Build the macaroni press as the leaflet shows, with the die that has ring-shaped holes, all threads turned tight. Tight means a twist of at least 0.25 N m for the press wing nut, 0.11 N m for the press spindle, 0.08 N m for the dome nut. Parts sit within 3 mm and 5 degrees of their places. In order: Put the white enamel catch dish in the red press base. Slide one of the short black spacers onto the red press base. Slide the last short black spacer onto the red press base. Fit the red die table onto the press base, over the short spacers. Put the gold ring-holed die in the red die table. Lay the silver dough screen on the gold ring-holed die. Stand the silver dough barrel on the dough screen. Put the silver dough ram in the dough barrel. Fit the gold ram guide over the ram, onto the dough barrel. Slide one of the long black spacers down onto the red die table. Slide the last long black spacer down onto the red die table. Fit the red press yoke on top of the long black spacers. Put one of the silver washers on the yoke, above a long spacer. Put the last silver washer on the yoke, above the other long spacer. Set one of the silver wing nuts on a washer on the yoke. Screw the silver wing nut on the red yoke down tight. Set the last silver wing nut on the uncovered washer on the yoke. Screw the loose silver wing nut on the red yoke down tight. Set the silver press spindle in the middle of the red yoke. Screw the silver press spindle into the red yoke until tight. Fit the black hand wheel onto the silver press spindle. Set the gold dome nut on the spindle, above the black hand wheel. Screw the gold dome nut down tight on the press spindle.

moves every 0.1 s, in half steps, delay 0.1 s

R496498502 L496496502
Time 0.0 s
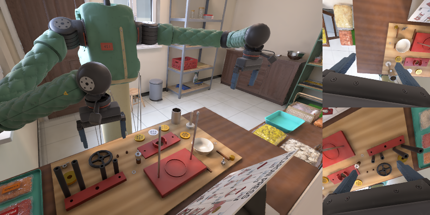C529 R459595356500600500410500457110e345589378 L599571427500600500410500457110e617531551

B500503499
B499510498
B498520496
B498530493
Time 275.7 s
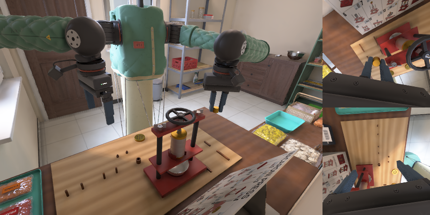C529 R458569357500600500430500572110e343515410 L551571375500600500400500503021e626535473

L420456481500470500500e440486440
L417472480500476500500e435494440
L420484481498482501500e439500447
L422492482498488501500e437498448
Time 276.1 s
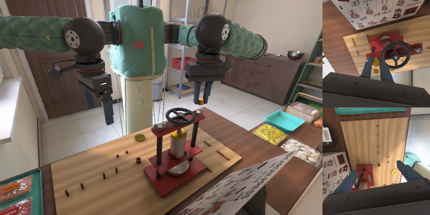C529 R458569357500600500430500572110e343515410 L533564371501600501401501483021e615532462

L438496488498492501500
L456496492500494500500
L481496498
hold
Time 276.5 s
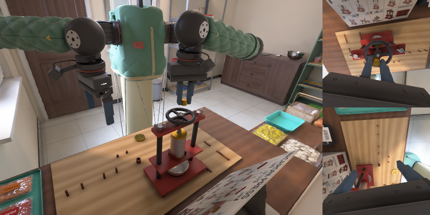C529 R458569357500600500430500572110e343515410 L521563368501600500403501477021e608531457

L502498504
hold
hold
hold
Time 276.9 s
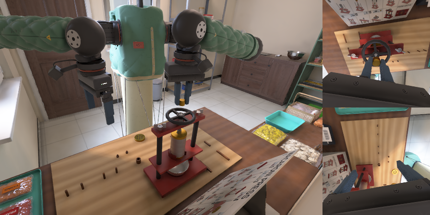C529 R458569357500600500430500572110e343515410 L521564368501600500403501477021e608531457

R502498504
L502496504
hold
hold
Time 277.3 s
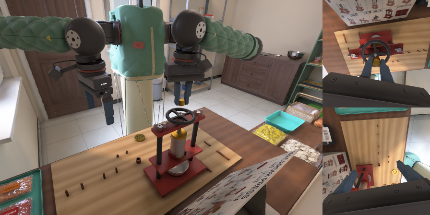C529 R458569357500600500430500572110e343515410 L521564368501600500403501477021e608531457

hold
R502496504 L502512504
L503526505
L503530505
L504524503
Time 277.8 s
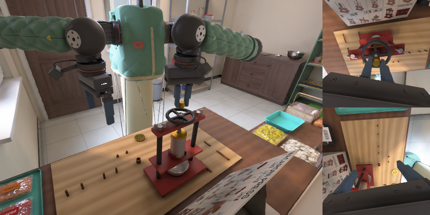C529 R458569357500600500430500572110e343515410 L522568368501600501403501477021e609534457

L502520504
L502516504
hold
hold
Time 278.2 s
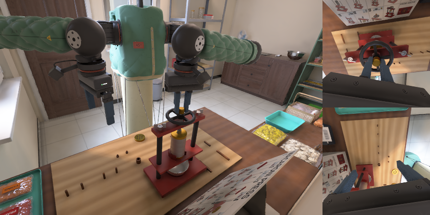C529 R458569357500600500430500572110e343515410 L522572368501600500403501477021e609536458

L501496502
hold
hold
L501498502
L502502504
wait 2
L499502503500546500500e498464496
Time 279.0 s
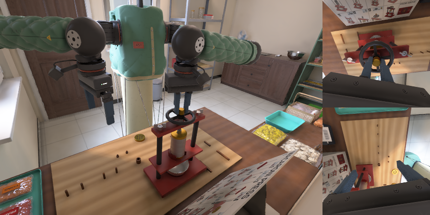C529 R458569357500600500430500572110e343515410 L522572368501600500403501477021e609536458

L501502502500594500500
L501502502500612500500e492480493
L499502503500616500500
L499502503500616500500
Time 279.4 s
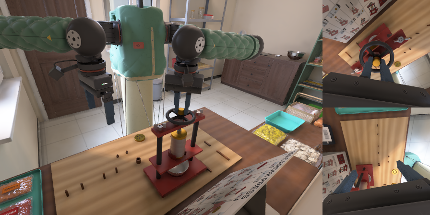C529 R458569357500600500430500572110e343515410 L522572368500600500412500548021e610529458

L499502503500616500500e489502492
L499500503500616500500
L497500504500616500500
L498500505500618500500e489504492
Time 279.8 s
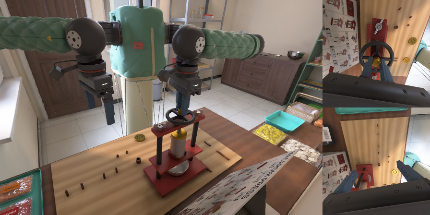C529 R458569357500600500430500572110e343516410 L522572368500600500478500597021e610529458

L498500505500616500500
L498500505500614500500
L498500505500616500500e489504492
L498500505502614499500
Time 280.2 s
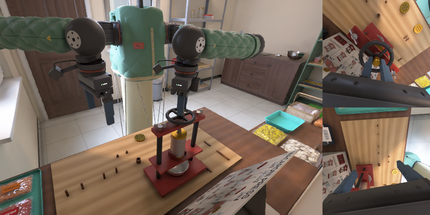C529 R458570357500600500430500572110e343516410 L522572368500600499558500582021e610528458

L498500505502616499500
L499500507503618501500e490508494
L499500507501614502500
L499500507500614500500e489500492
